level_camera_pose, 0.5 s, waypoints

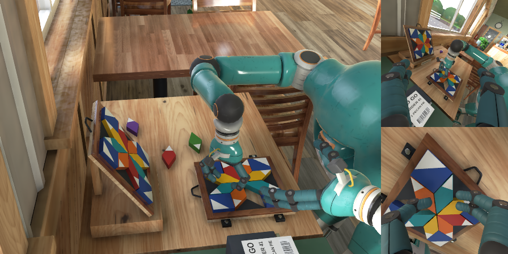R 97 756 879, 0 100 0, -80 1 60, 41, tips 0 -30 130, 12 27 131, -12 27 131. L 200 503 625, -56 21 80, 73 -35 59, 126, tips 0 75 145, 12 -74 147, -12 -74 147. Base. Camera 801, 0 55 84, 100 -1 0
R524689470500600500420501560041t500500500i500500500m500500500 L550626406444521580573465559126t500500500i500500500m500500500 B500500500

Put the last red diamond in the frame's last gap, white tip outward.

R492690508501600499407501537048t500498500i500505500m500505500
